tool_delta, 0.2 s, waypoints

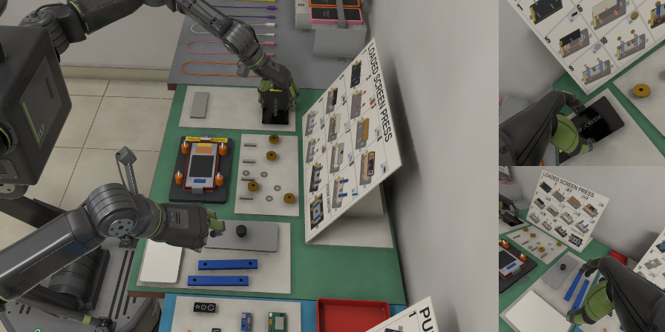R -108 781 570, -5 94 33, 99 0 14, 76, tips 15 2 124, 24 92 126, 6 92 126, -10 40 66, -21 39 59. L 82 908 1098, 1 100 0, -100 1 5, 55, tips 15 -12 125, 23 -82 125, 6 -82 126, -10 -40 61, -21 -40 55. Base. Camera 934, 1 73 69, 100 -1 0

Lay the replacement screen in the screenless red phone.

R500500500500500500501t500500500i500500500m500500500r500500500l500500500 L500500487500500500485t501493500i500500500m500505499r500499497l500500499 B500500500
